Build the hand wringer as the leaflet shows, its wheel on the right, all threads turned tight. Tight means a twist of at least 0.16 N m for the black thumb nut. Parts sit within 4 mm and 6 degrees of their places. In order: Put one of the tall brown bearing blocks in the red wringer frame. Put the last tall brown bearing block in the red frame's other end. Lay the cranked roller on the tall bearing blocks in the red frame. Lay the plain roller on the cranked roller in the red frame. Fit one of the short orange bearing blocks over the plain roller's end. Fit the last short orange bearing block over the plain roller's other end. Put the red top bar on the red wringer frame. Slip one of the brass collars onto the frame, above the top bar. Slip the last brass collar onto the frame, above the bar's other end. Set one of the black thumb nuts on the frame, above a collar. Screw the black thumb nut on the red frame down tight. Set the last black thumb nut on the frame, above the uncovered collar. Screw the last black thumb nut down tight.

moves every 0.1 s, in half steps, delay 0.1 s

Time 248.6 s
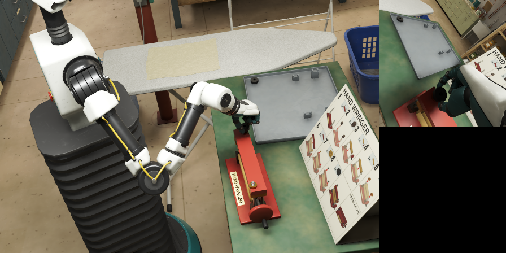C541 R503777555500600500580500560012t506529624i523567625m506545574r490541566l479540560e428772502

Rt510510497
Rt505499500i497502500
Rt503496500i498505500
Rt502496500i499505500
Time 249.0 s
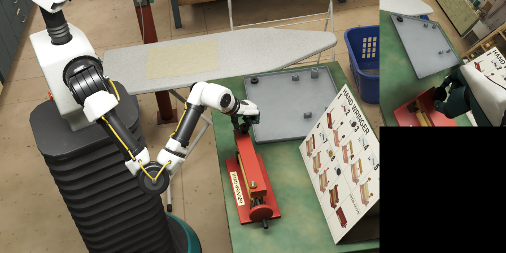C541 R503777554500600500580500560017t516526624i515570626m506545574r490541566l479540560e428772502

Rt495497500i504504500
Rt487501500i512499500
Rt481506500i517494500
Rt483509499i516491499
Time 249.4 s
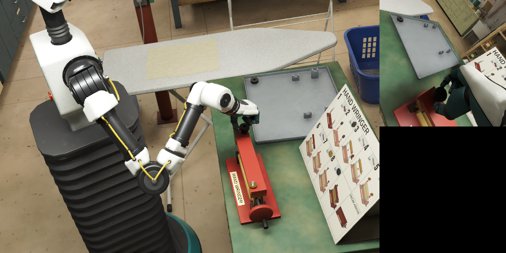C541 R503777555500600500580500560021t508523625i522573626m506545574r490541566l479540560e428772502

Rt492510499i508491499
Rt502510500i499490499
Rt508511499i494489498
Rt509507500
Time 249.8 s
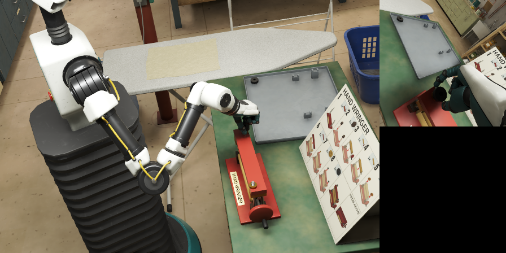C541 R503777554500600500580500560006t497533624i533563625m506545574r490541566l479540560e428772502

Rt509505500i495494499
Ri494494498
Rt510504499i492495498
Rt512504498i492495497
